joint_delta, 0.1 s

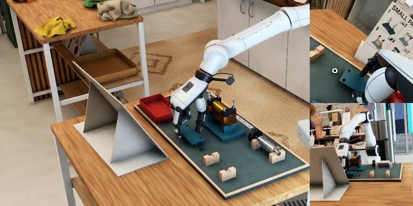R joints -10 13 94 -2 42 -23, 697 154 43, 0 2 -100, 96 29 1, 28, tips 22 32 176, 22 99 178, 9 64 89, -14 61 80, -31 59 72. Torso joints 334. Camera 970 1722 994, -9 -88 -46, -99 14 -8

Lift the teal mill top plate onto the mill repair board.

R500501500501498500493t499500500i500499500m500500500r500500500l501500500
